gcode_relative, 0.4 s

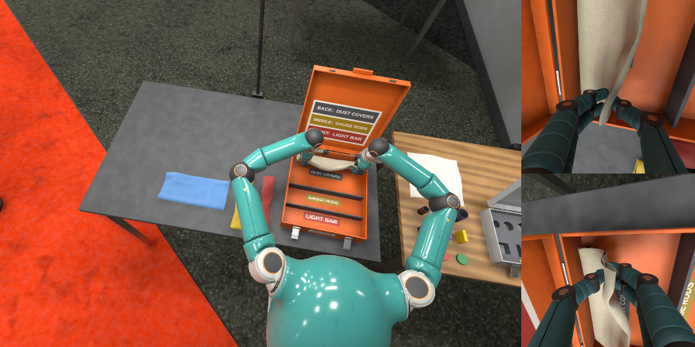R 603 -110 83, 18 -1 -98, -98 3 -18, 0, tips 0 -10 147, 12 6 148, -12 7 147. L 605 129 82, 19 -1 -98, -98 1 -19, 0, tips 0 8 146, 12 -7 148, -12 -9 147. Base. Camera -45 277 1124, 46 3 -89, 15 -99 5

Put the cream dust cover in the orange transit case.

T1 G91 G1 X-15.1 Y0.1 Z-14.8 A0.0 B4.5 C0.0 S0.0
T2 G91 G1 X-14.5 Y0.7 Z-14.6 A0.2 B4.8 C0.0 S0.0
